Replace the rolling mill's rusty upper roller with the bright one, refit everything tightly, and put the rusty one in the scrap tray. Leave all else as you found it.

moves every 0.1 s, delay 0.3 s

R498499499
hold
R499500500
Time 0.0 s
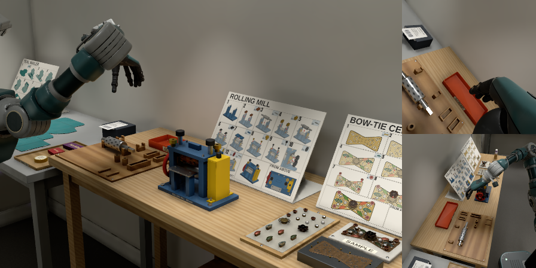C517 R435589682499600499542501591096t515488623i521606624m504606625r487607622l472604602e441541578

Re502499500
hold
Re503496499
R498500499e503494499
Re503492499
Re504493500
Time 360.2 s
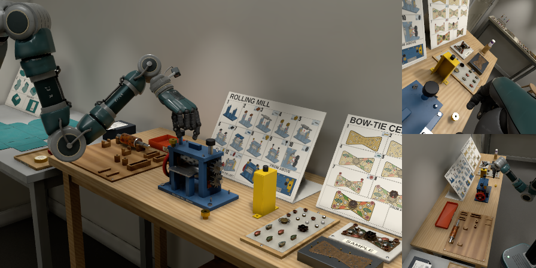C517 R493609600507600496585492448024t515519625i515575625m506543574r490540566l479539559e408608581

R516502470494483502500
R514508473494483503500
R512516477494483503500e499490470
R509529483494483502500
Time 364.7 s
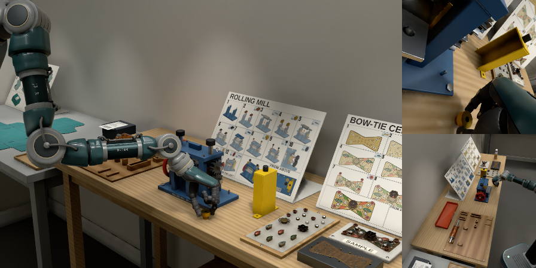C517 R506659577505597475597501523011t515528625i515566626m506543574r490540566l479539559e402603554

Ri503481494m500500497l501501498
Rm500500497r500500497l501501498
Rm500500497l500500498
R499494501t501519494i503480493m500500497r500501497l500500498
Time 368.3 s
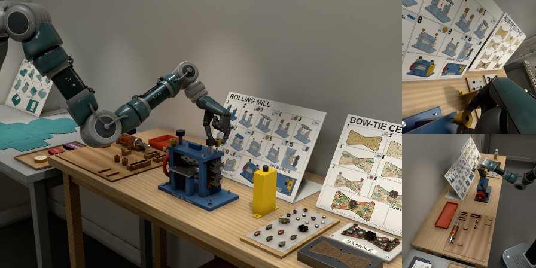C517 R515618618498597475600500492009t516531624i516565625m506545562r490543556l478541551e432598580

R498499498
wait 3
R499500500
R499501500
R499502500
R499503499
R498504499
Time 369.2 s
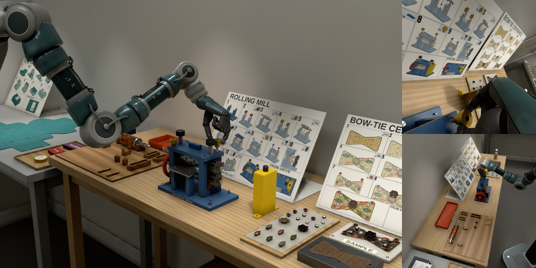C517 R515618618498597475600500492009t516531624i516565625m506545562r490543556l478541551e432598580

R498504499
R499504500
R499503500
R499502500e502498498
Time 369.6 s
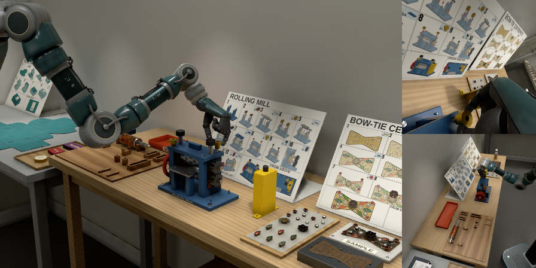C517 R515620618498597475600500492009t516531624i516565625m506545562r490543556l478541551e431598580

R499499499e502499501
hold
hold
hold
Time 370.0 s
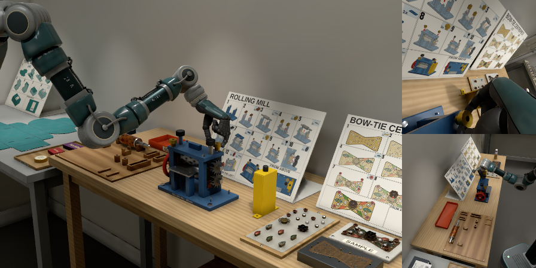C517 R515621618498597475600500492010t516530624i516565625m506545562r490543556l478541551e431598580

hold
hold
R499500500
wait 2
R499500500500507500500
R499500500500515500500
R500500500500519500500
R499500500500519499500
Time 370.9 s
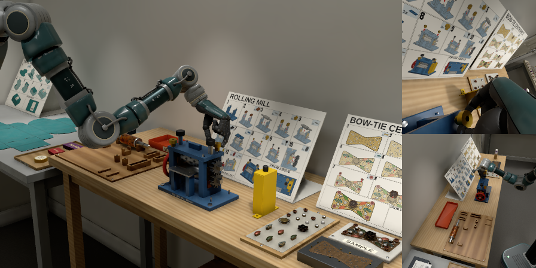C517 R515621618498597475600500492010t516530624i516565625m506545562r490543556l478541551e431599580

R499500500500518499500
R499500499500518500500
R499500499500518500500
R499500499500518500500
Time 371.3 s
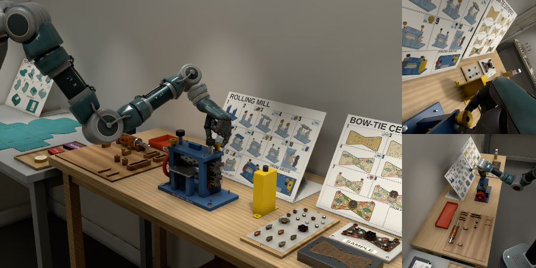C517 R515621618492597476595500468010t514530624i516565625m506545562r490543556l478541551e432598588

R499500499500518500500
R499500499500519500500t504519494
R499500499500519500500
R499500499500518500500
